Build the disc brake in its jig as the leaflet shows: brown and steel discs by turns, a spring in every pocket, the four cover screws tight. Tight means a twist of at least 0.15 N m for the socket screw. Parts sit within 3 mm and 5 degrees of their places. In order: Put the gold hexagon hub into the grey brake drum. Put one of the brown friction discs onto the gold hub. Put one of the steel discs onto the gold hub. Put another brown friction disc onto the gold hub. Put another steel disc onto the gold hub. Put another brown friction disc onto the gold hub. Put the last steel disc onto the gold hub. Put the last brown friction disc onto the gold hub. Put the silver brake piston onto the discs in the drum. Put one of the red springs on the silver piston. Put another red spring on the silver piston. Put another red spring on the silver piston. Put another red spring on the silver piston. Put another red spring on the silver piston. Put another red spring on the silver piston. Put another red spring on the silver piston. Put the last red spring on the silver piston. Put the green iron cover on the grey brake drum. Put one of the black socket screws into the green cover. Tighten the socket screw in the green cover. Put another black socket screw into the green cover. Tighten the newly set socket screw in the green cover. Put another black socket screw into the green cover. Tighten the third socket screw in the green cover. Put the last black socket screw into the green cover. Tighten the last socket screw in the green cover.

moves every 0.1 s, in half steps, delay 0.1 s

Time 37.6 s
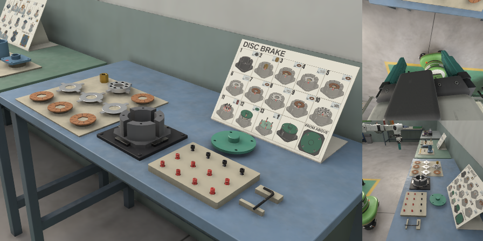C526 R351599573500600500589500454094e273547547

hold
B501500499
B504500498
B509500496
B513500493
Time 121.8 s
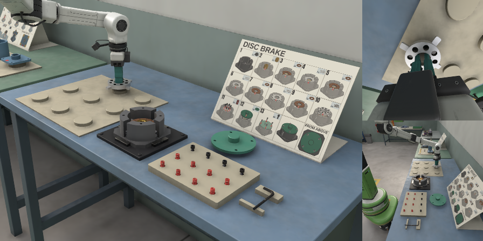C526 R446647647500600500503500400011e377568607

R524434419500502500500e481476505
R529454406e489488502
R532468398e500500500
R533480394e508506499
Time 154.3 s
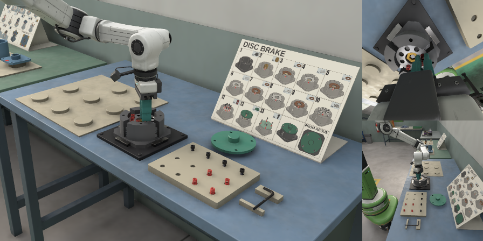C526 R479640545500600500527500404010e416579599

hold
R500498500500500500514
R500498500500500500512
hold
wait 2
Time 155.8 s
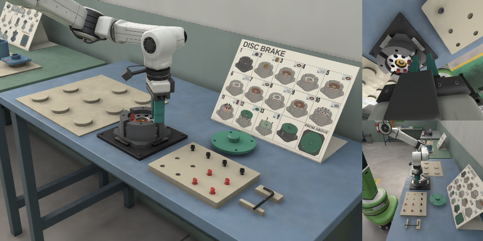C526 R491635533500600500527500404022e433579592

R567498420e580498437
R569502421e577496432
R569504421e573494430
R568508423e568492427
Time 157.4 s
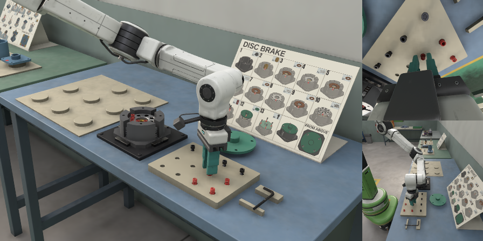C526 R525652493500600500527500404022e467580550

hold
hold
R500500500500500500478
hold
hold
R498500498
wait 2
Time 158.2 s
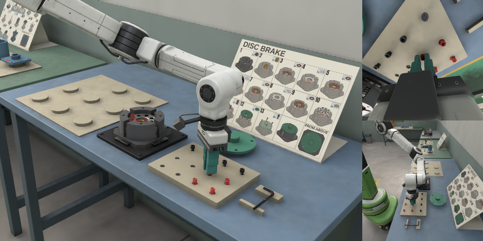C526 R525652493500600500527500404011e467580550

R500500500
hold
R500488500
R500468500
R494444509e504478525
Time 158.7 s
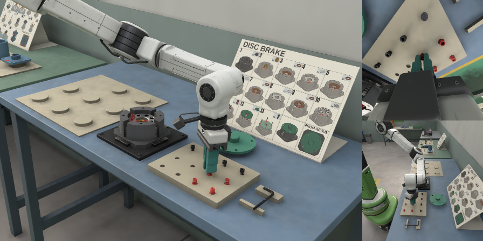C526 R525651493500600500527500404010e467580550

R484424524e498472544
R468420541e487474563
R453434559
R442454575
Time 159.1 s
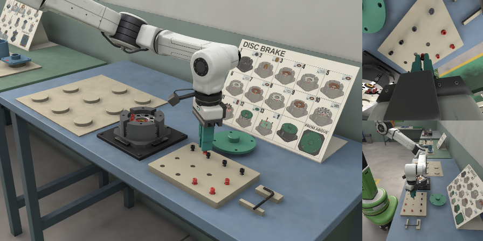C526 R521636499501600500527500404010e467575559

R435470582
R432482586e433506582
R432490586e427504579
R432494588e420504573
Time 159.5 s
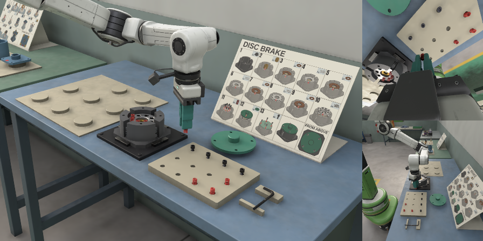C526 R507630516501600500527500404010e455576576

R432498588e415504568
R432502588e410502563
R432502588e406500559
R432502586e403496554
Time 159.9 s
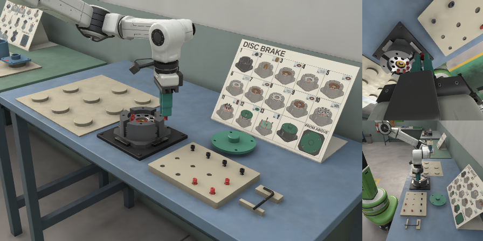C526 R493629534500600500527500404010e437577591

R432502586e400492548
R433504584e397490541
R435508584e399490533
R450514566e417494522
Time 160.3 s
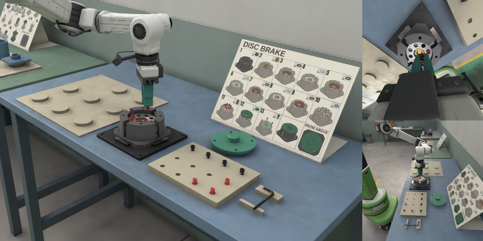C526 R479630553500600500527500404010e415575601

R469522539e450500509
R487522516
R497512506
R498504502
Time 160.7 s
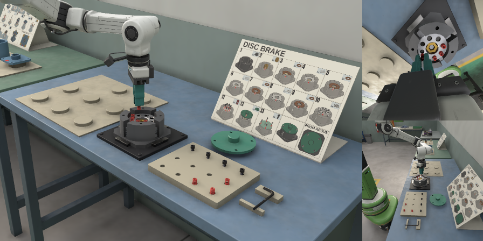C526 R473634560500600500527500404010e403575604

hold
hold
hold
R502508500
R502518498
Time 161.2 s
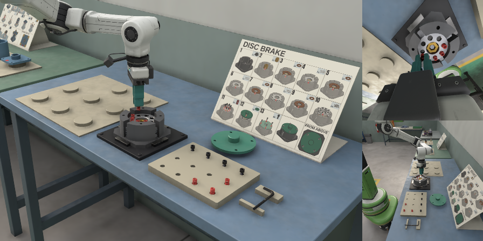C526 R472635560500600500527500404010e402575604

R500522498
R500518500
R500514500
R500510500
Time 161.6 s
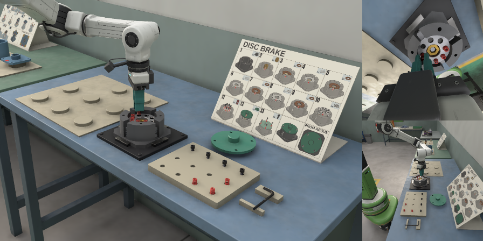C526 R473639560500600500527500404010e402577603

R500506500
hold
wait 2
R500498500500500500515
R500498500500500500512
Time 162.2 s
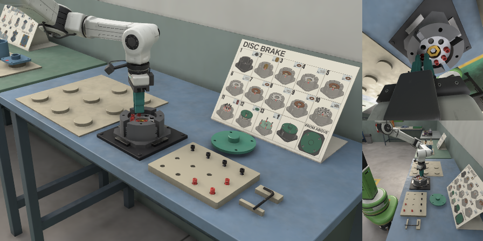C526 R473640560500600500527500404010e402578603

hold
hold
hold
hold
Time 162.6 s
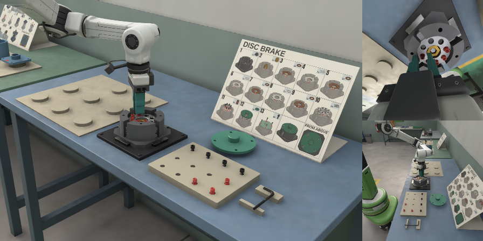C526 R473640560500600500527500404022e402578603

R503494492
R510482479
R522474457
R539478430
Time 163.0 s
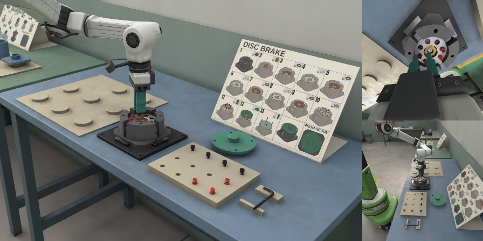C526 R474638557500600500527500404022e404578602

R548486409e593512470
R552492401e598512460
R552496401e598512452
R552498401e593514445
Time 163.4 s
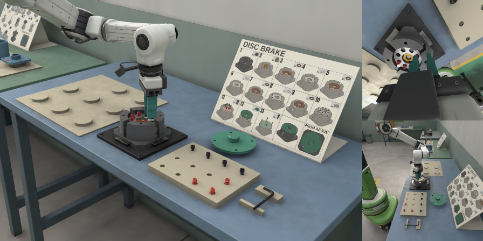C526 R484635539500600500527500404022e422580596

R554498402e592510439
R552498401e587506434
R552500401e581504431
R552502401e578500426
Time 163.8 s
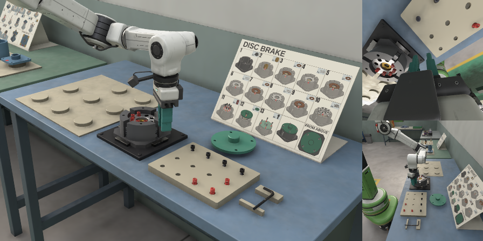C526 R496635518499600500527500404022e442582583

R554506402e572498423
R553510404e567496418
R551520405e557496417
R550532409e549498415
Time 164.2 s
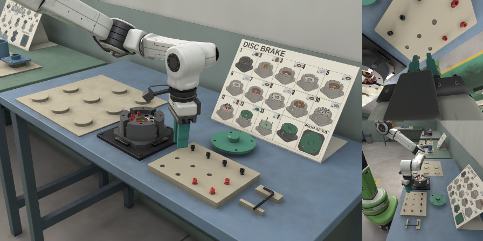C526 R507637497499600500527501404022e458582566

R542546424e534506423
R530558446e516514442
R517556473e504514464
R508542491
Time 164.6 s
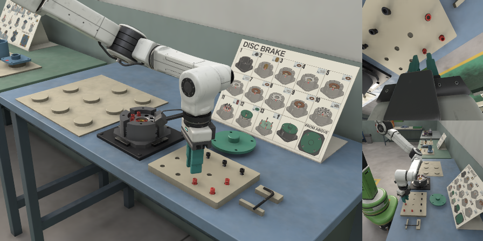C526 R514647482499600500527501404022e466582550

R502524500
R500512502
R502506500
R500504500
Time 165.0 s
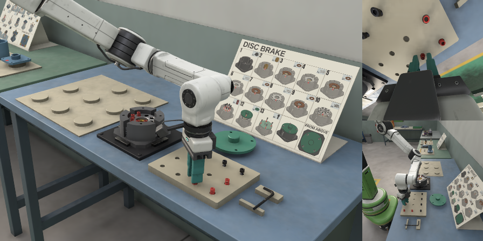C526 R515652482500600500527500404022e465584548

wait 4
R500500500500500500478
hold
hold
hold
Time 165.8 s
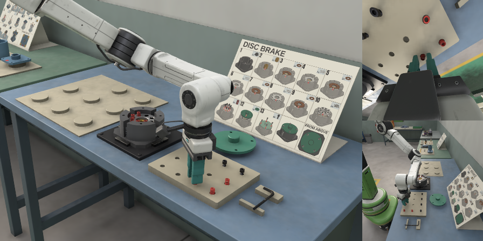C526 R515652482500600500527500404022e465585547

hold
hold
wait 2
R500496502
R500478502
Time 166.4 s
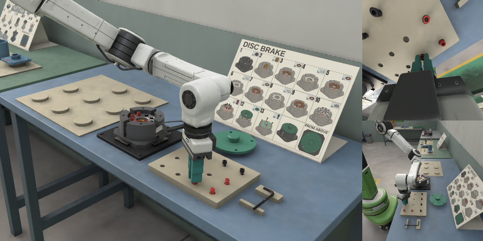C526 R515652482500600500527500404010e465585547

R499456504
R493432515
R484418534e500474547
R471426560e484478568
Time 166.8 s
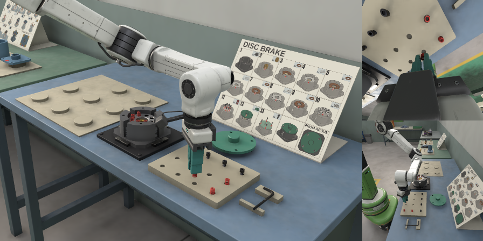C526 R514644483500600500527500404010e466582550

R462444581e468488580
R456462592e453498583
R454476598e443502583
R454488600e435502580
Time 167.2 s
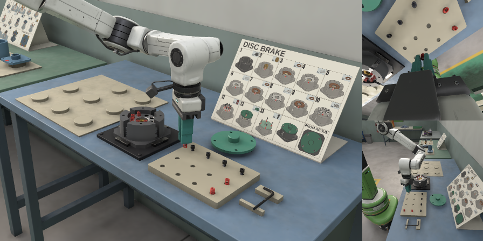C526 R507631499501600500527500404010e460579566

R452494599e428502577
R452498599e422502574
R452500599e419500569
R454502602e414496564
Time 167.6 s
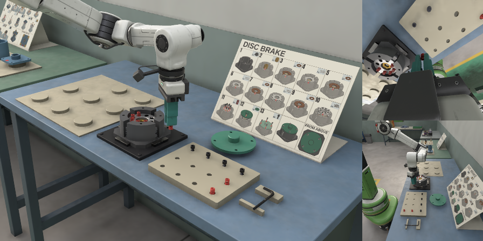C526 R497629520500600500527500404010e444580583

R454504600e413492558
R454508598e412492552
R458512588e417494542
R471516560
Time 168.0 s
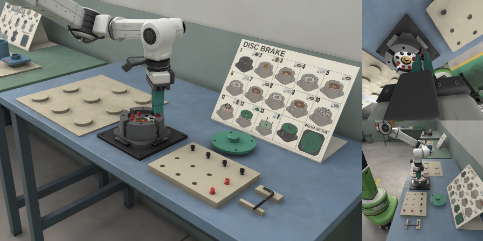C526 R487630541500600500527500404010e425579595

R485520530
R494516511
R499508506
hold
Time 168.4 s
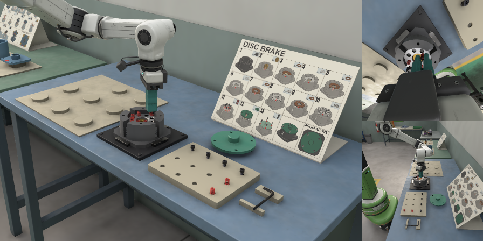C526 R483634550500600500527500404010e417579599

R500500500
hold
hold
R500510498
R500520498
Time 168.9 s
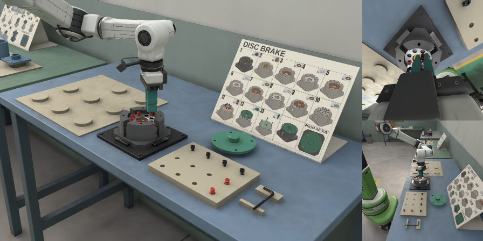C526 R483635550500600500527500404010e417579599

R500522500
R500518500
R500514500
R500512500
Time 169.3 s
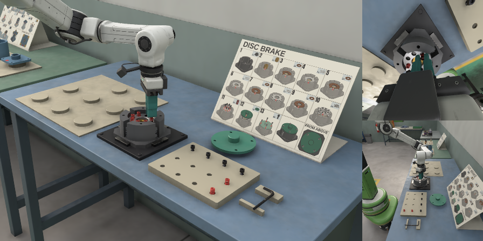C526 R483639550500600500527500404010e416581598

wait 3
R500498500500500500514
R500498500500500500512
hold
hold
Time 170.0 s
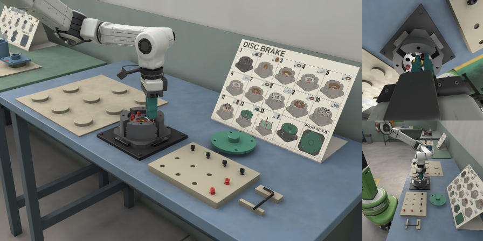C526 R483640550500600500527500404010e416582597

hold
hold
R500498498
R508488489
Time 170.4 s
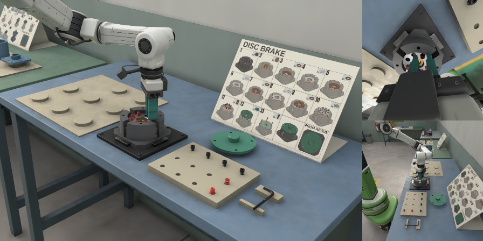C526 R483640550500600500527500404022e416582597

R519476475
R539476450
R555482428e583496466
R563490416e593496453
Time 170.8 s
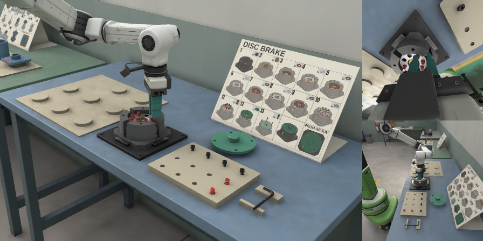C526 R488636544500600500527500404022e423582595

R566492414e592496447
R566496414e588498440
R566498414e582496437
R566498414e579492433
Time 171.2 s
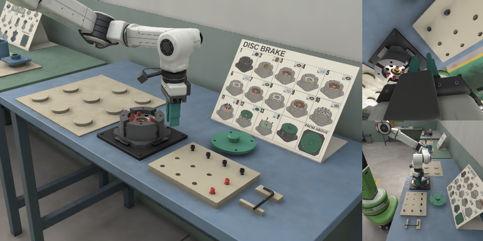C526 R502635527499600500527500404022e443581584

R566500414e576488428
R568502414e570486423
R568504414e565484420
R567508416e560482415
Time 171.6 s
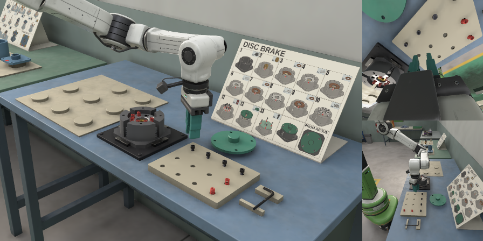C526 R516635508499600500527501404022e459578568

R565514416e552482410
R563526420e545486404
R559540427e537490405
R544554447
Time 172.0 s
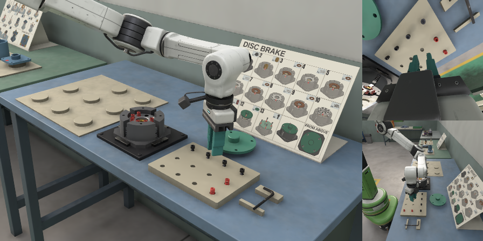C526 R529638490499600500527501404022e471575548

R528560466
R515548486
R505530497
R501516504
